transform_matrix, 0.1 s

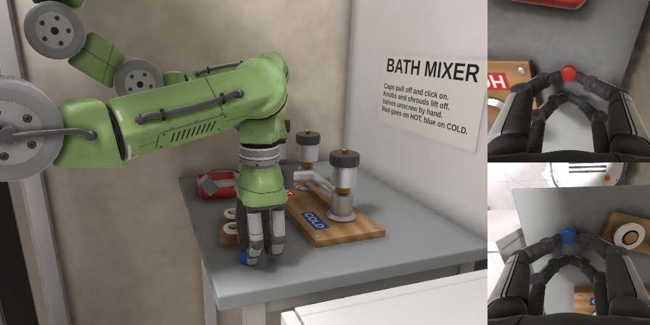R 335 -120 17, 0 0 -100, 0 100 0, 17, tips 19 -16 146, 18 17 146, -18 5 145, -18 -5 145. L 474 241 15, 0 0 -100, -1 100 0, 16, tips 18 16 145, 18 -16 146, -18 -5 146, -18 4 146. Base. Camera 178 -641 341, 24 92 -30, 97 -25 -2
right matrix: -1.000 -0.004 -0.003 0.335 -0.004 1.000 -0.001 -0.120 0.003 -0.001 -1.000 0.017; gripper: 0.017; thumb: 0.019 -0.016 0.146; index: 0.018 0.017 0.146; middle: -0.018 0.005 0.145; ring: -0.018 -0.005 0.145
left matrix: -1.000 -0.005 -0.004 0.474 -0.005 1.000 0.000 0.241 0.004 0.000 -1.000 0.015; gripper: 0.016; thumb: 0.018 0.016 0.145; index: 0.018 -0.016 0.146; middle: -0.018 -0.005 0.146; ring: -0.018 0.004 0.146
base: 0.000 0.000 0.000

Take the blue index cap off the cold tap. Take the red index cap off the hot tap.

right matrix: -1.000 -0.006 -0.001 0.335 -0.006 1.000 -0.001 -0.120 0.001 -0.001 -1.000 0.016; gripper: 0.002; thumb: 0.019 0.001 0.139; index: 0.018 -0.007 0.135; middle: -0.018 -0.017 0.133; ring: -0.018 0.017 0.133
left matrix: -1.000 -0.006 -0.003 0.474 -0.006 1.000 -0.001 0.241 0.003 0.000 -1.000 0.015; gripper: 0.001; thumb: 0.018 0.000 0.139; index: 0.018 0.010 0.134; middle: -0.018 0.021 0.131; ring: -0.018 -0.021 0.131
